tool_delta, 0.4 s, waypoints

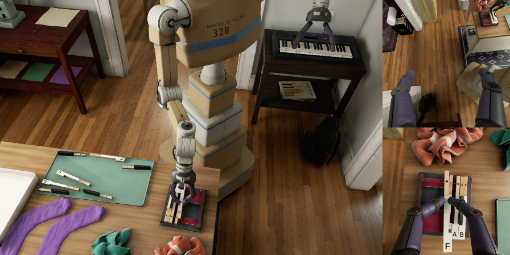R -32 1075 554, -7 90 -42, -99 -1 13, 3, tips 0 -9 145, 0 10 146. L 499 719 1056, -7 82 -57, -98 5 19, 126, tips 0 75 146, 0 -74 147. Base. Camera 1149, 0 76 65, 100 0 0

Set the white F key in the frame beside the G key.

R499489511497499505497t500523486i500465477 L500500499500500500500 B500500500
